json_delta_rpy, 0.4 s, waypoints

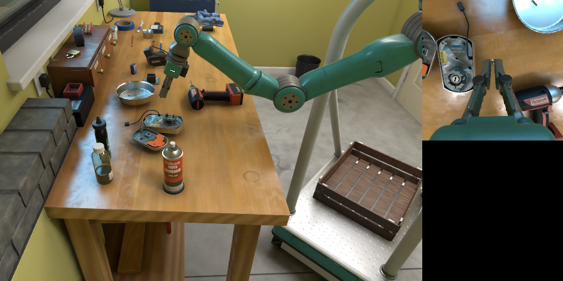R 815 -629 1005, 20 -28 -94, -78 -62 2, 6. Camera 1477 131 1572, -62 -50 -61, -66 75 5

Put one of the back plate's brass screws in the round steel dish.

{"arm": {"position": {"x": -22.0, "y": -131.7, "z": -22.8}, "rotation": {"roll": -6.6, "pitch": -0.3, "yaw": 4.4}, "grip": 0.00}}
